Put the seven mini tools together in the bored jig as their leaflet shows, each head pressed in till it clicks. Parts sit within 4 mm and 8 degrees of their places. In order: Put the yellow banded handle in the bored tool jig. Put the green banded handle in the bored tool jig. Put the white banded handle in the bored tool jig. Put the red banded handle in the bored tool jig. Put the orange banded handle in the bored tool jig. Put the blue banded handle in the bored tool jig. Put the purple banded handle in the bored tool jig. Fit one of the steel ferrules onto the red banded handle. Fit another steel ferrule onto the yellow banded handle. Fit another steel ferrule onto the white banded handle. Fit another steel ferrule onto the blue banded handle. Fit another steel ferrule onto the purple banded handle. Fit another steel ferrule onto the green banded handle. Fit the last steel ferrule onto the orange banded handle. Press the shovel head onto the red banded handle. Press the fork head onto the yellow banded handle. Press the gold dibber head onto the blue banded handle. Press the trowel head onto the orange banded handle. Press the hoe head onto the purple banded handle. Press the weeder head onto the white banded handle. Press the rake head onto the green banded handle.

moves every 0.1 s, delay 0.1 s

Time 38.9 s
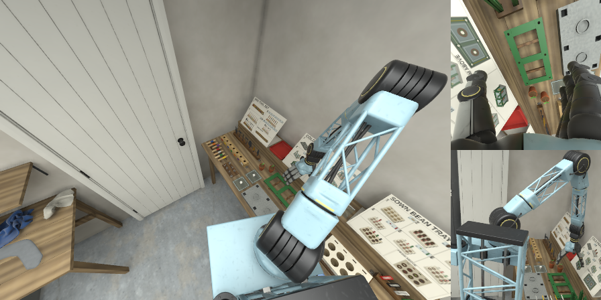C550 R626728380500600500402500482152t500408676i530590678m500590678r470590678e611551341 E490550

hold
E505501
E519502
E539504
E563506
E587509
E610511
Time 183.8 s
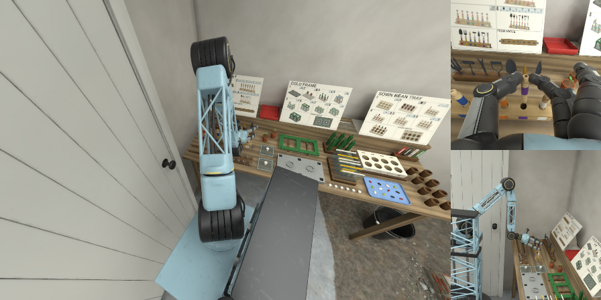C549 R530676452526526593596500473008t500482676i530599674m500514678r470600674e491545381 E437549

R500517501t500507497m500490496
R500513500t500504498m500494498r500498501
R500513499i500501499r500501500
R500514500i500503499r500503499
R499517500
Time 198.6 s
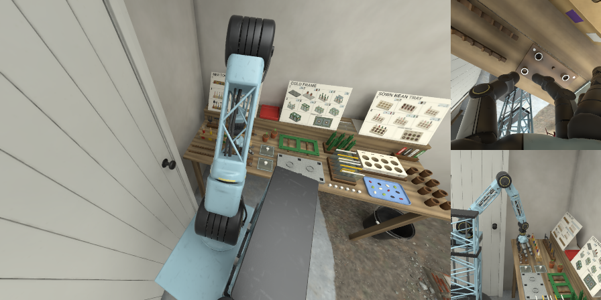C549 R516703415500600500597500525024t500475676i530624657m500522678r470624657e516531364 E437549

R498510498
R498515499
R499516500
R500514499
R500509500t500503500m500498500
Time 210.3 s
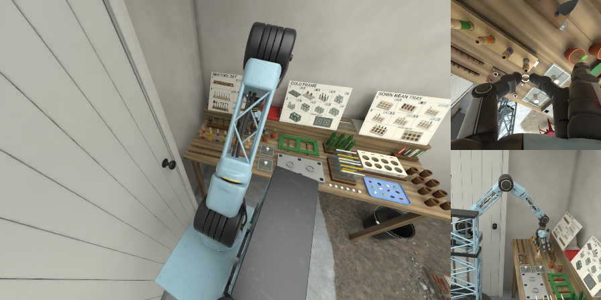C549 R545679450500600500597500525012t500480675i530602674m500516678r470596675e529535364 E437549

hold
R500500500
hold
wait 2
R500508499
R499515499
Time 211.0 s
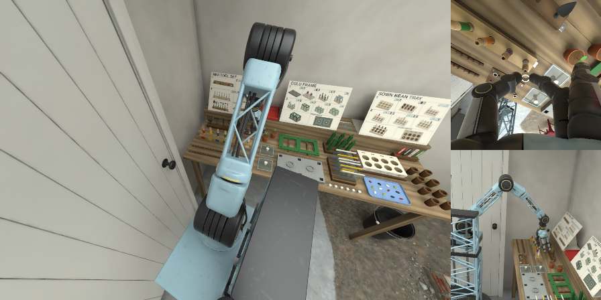C549 R545679450500600500597500525012t500480675i530602674m500516678r470594676e529535364 E437549

R499515499
R499509499
R500506500
R500506500
R500508500
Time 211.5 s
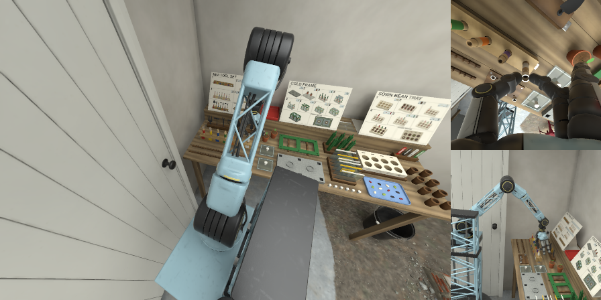C549 R545686450500600500597500525012t500480675i530602674m500516678r470594676e530537367 E437549

R499509499
hold
R500502500
hold
hold
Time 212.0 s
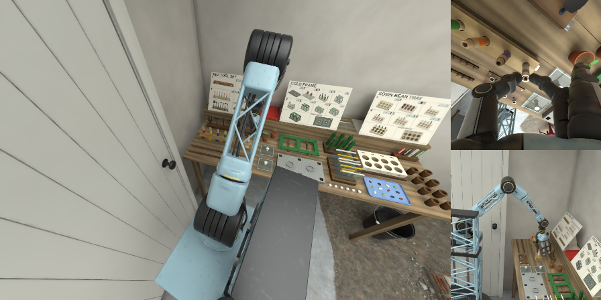C549 R545688450500600500597500525012t500480675i530602674m500516678r470594676e530539369 E437549

Rt500504499i500505497m500493498
Rt500501499i500502499m500498499
Rt500499500i500501500m500501500
Ri500499500
Rt500499500m500501500
Rt500499500i500498502m500501500
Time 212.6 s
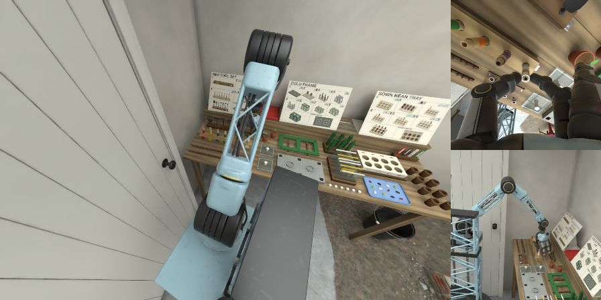C549 R545688450500600500597500525015t500479676i530602674m500518678r470594676e530539369 E437549

Rt500496500i500501500m500504500r500506497
Rt500496500m500504500
Rt500497500i500510494r500512494
Rt500499500i500514490r500515491
R500499500i500511492r500516490
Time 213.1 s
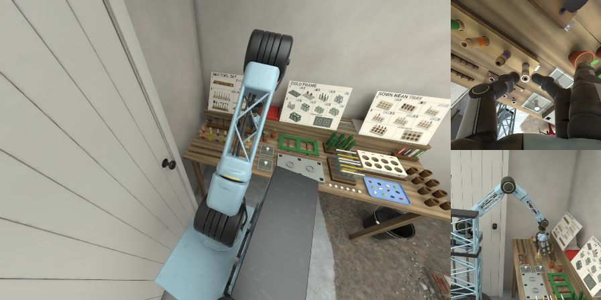C549 R545689450500600500597500525023t500475676i530606671m500522678r470604672e530539369 E437549

R500494500i500513490r500515490
R499489498i500512490r500511492
R497489488500499500500i500509493r500507494e500489487
R494494475500498500500i500505496r500503497e500486483
R490502460500496500500i500505496r500504496e498483479
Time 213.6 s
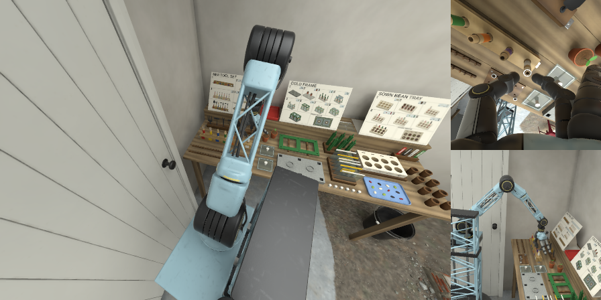C549 R544685447500600500597500526024t500475676i530618663m500522678r470621660e529536366 E437549

R487510448500494500500i500505495
R485518442500492500500
R485524443500492500500i500504496r500503497
R487528451499493500500i500503497
R490529461499495500500i500503497
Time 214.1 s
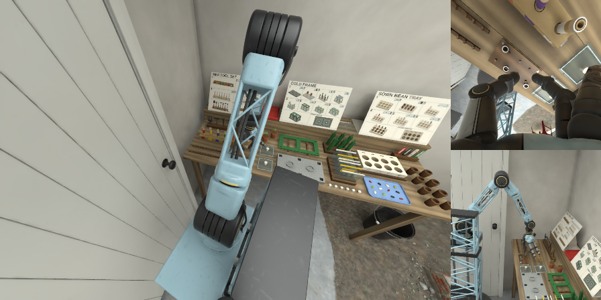C549 R537694419500600501593499537024t500475676i530620661m500522678r470620661e527528356 E437549

R494524476r500503497
R497517489500499501500i500503497
R500509497i500503497r500503497
R501504499i500503497r500503497
Ri500503497r500503497
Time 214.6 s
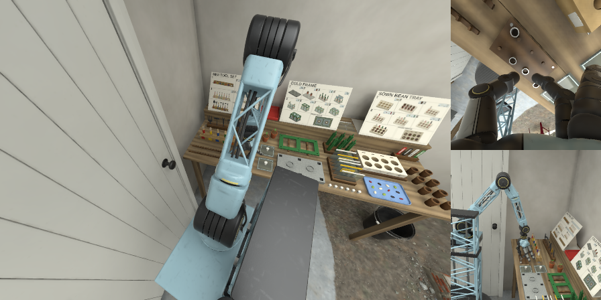C549 R534703410499600501591500541024t500475676i530617663m500522678r470618663e528530359 E437549

Rr500503497
R500500500i500505496r500505496
Ri500506495
R499501500i500505496r500506495
R500505499i500505496r500505496e503503504
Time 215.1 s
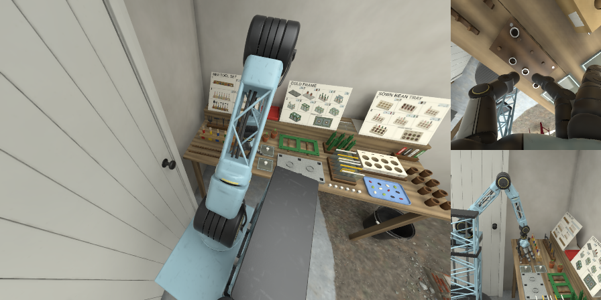C549 R534703410500600500591500541024t500475676i530619662m500522678r470620661e528531359 E437549

R500510498i500505496r500504496e504506507
R500514499i500505496e503509510
R500516499e502510512
R500513499e501509510
R500509500t500501500m500498500e500506507
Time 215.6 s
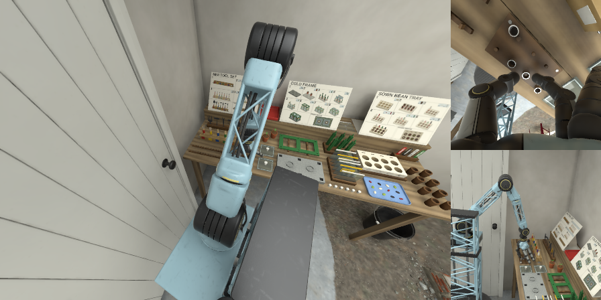C549 R534710409499600500591500541024t500475676i530623658m500522678r470624657e530534363 E437549

R500505500t500505500m500494500e500504505
R500504500e500503503
Rt500505500m500494500e500502502
R499501499t500505500m500495500
Rt500501500m500498499
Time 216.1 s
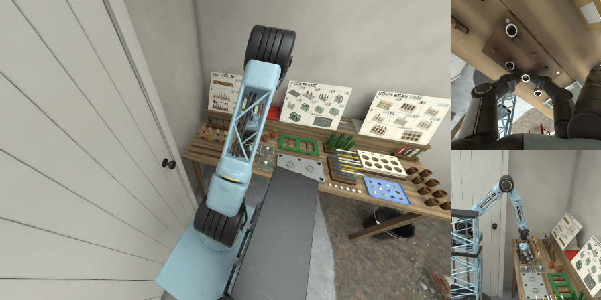C549 R535712410500600500591500541015t500479676i530623659m500517679r470624657e530536366 E437549

Rt500503498i500500499m500493497r500497503
Rt500504498i500495504m500490496r500493506
Ri500492507r500493506
R499500500t500505499i500493506r500492506
R500495500i500494504r500492506
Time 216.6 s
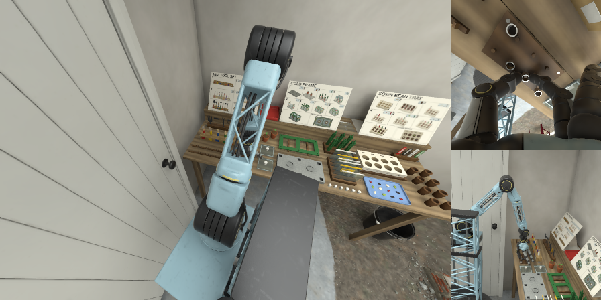C549 R534712409500600500591500541013t500480675i530615665m500516678r470618662e530536366 E437549

R500489500r500492506
R499480501t500505498i500498501r500492505
R496473504i500501499r500492505
R489464513r500492505e490482479
R481459523r500492505e486483481
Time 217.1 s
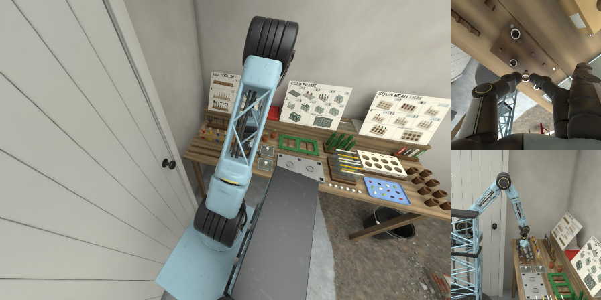C549 R533702411500600501591500541013t500480676i530603673m500516678r470606671e528531360 E437549

R473461533499499500500e482488489
R467467540e480495499
R462474545e481501508
R461479546e482505514
R460483547e483509519
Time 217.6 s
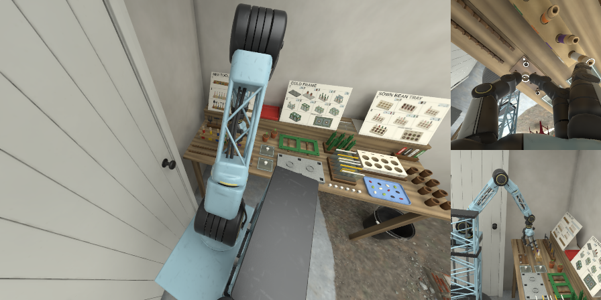C549 R517684431500600500591500542013t500480676i530603674m500516678r470599675e518526356 E437549

R459487548e483512521
R459490548e483516524
R460493547e483518526
R463496543e484519525
R469499537e486518522
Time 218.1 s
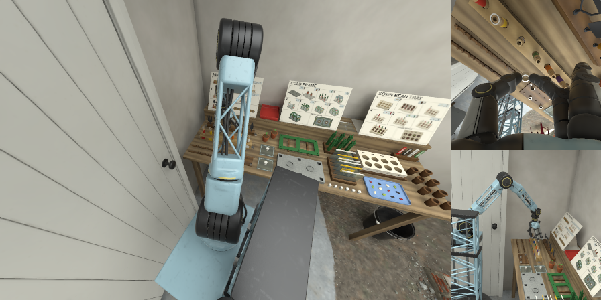C549 R495678456500600499591500542013t500480675i530603674m500516678r470599675e509533368 E437549

R479502525e490514516
R489503513e495508509
R496502505
R498500503
hold
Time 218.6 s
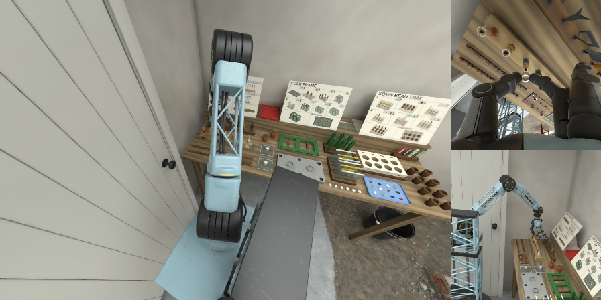C549 R487679466500600500591500542013t500480675i530603674m500516678r470599675e504540376 E437549

hold
R500500500
R500500500
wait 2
R500508500
R500515500
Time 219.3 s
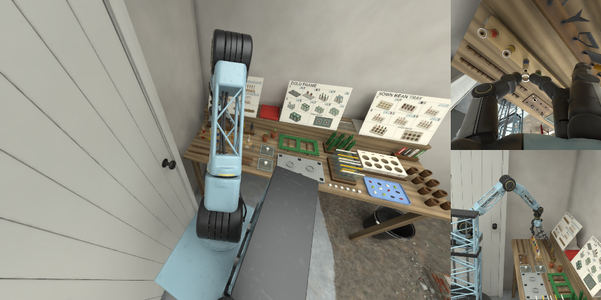C549 R487679466500600500591500542013t500480675i530603674m500516678r470599675e504540376 E437549

R500515500
R500510500
R500506500
R500506500
R500508500
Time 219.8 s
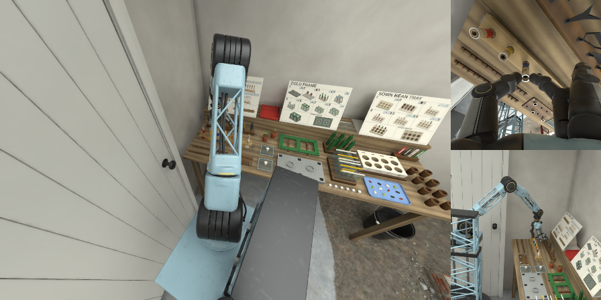C549 R487686466500600500591500542013t500480675i530603674m500516678r470599675e504543379 E437549

R500509500
hold
hold
R500500499
hold
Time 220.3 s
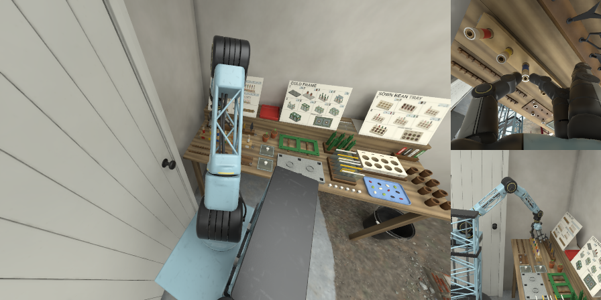C549 R487688467500600500591500542013t500480675i530603674m500516678r470599675e504544380 E437549

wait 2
Rt500503499i500503498m500496499
Rt500501500i500501500m500499500
Rt500499500m500501500
hold
Rt500498500i500501500m500501500
Rt500498500m500501500r500502499
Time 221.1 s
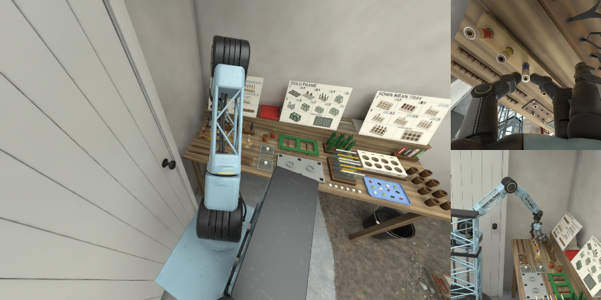C549 R487688466500600500591500542016t500479676i530603673m500518678r470599675e503544380 E437549

Rt500496500i500503498m500505500r500505497
Ri500503498m500504500
Rt500498500i500508495r500513492
Ri500515489r500515490
R500496500i500511492r500514490
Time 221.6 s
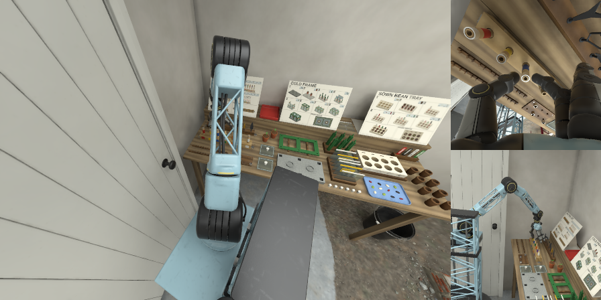C549 R487688466500600500591500542023t500475676i530606671m500522678r470609669e503544380 E437549

R500491500i500514489r500510492
R504486494i500513490r500508493
R510485485
R519487472i500505495e512480479
R528493460i500503497e517477474
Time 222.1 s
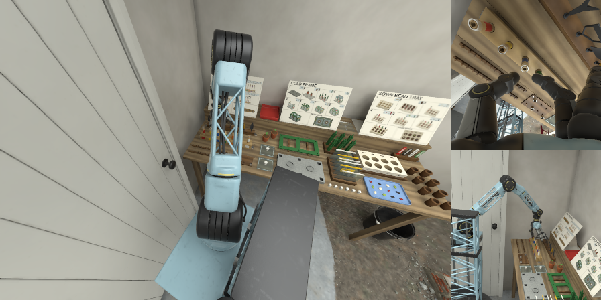C549 R490683462500600500591500542023t500475676i530622659m500522678r470623658e504540376 E437549

R534499452r500501499e517477471
R536504449e516480472
R536508448e516483475
R536512449e516487478
R535518450e516491483
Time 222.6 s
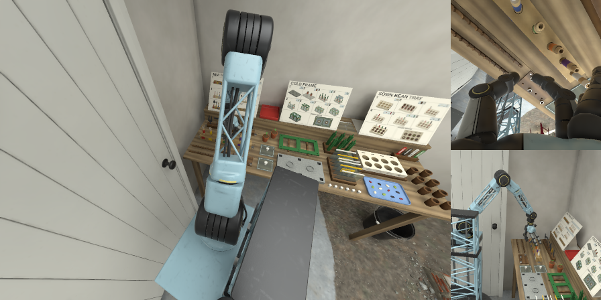C549 R508684436500600501591500542023t500475676i530624657m500522678r470624657e513529362 E437549

R534523451e517496489
R530527458e516501497
R524531467e514507507
R515529478e510510512
R507521489e505509511
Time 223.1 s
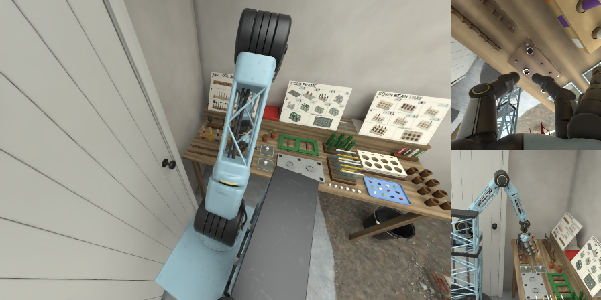C549 R524699414499600500591501542023t500475676i530624657m500522678r470624657e522528358 E437549

R502512496e501507508
R500506499e499503505
Re499501502
hold
hold
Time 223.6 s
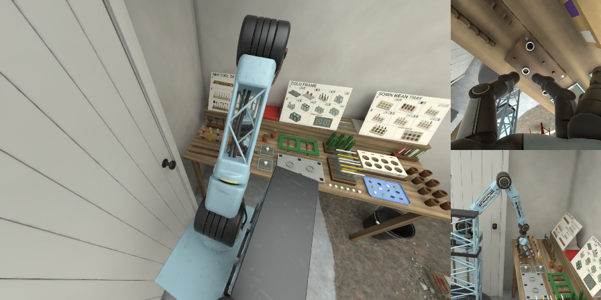C549 R525703412500600500591500542023t500475676i530624657m500522678r470624657e523531361 E437549

R500500500
hold
R500503500
R500507500
R500512500
R500515500
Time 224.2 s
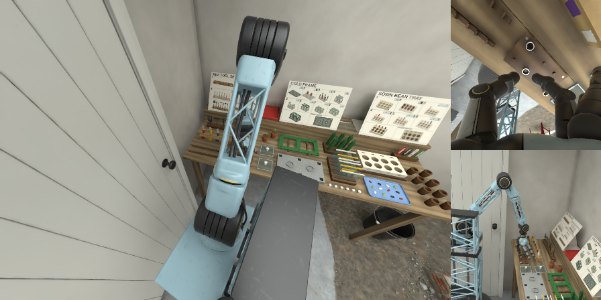C549 R525705412500600500591500542023t500475676i530624657m500522678r470624657e524532363 E437549

R500515499
R500512499
R500507500t500503500m500496500
R500504500t500505500m500495500
R500502500m500495500
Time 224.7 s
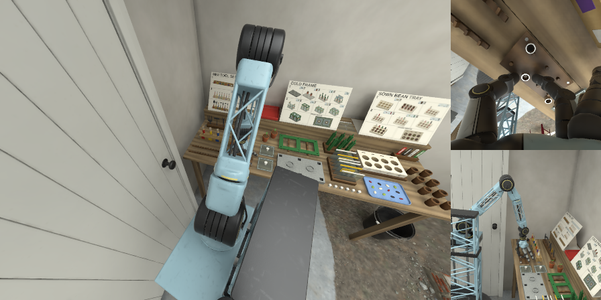C549 R525712412500600500591501542022t500476676i530624657m500522678r470624657e524536368 E437549

Rt500505500m500495500
R499501499t500505500m500495500
Rt500501500m500497499
Rt500503498i500496504m500493497r500496504
Rt500504498i500493506m500490496r500493506
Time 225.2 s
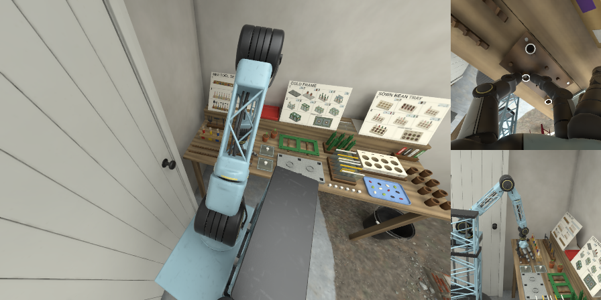C549 R525712412500600500591500542014t500481676i530624657m500518679r470624657e523536368 E437549

Ri500493506r500493506
R500498500t500505499i500492506m500490497r500492506
R500493500i500492506r500492506
R500485500t500506498i500492506m500491497r500492506
R500476500i500492505r500492505
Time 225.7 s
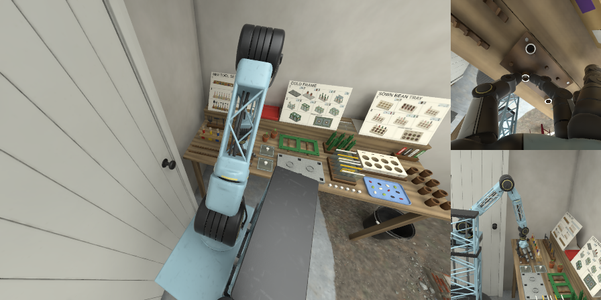C549 R525711412500600500591500542013t500480676i530614665m500516678r470614665e524535367 E437549

R501466507i500492505r500492505
R502457516i500493504r500492505e500481473
R504454528i500493504r500492505e501485478
R506456541e501492489
R506464551i500495502r500497501e502501502
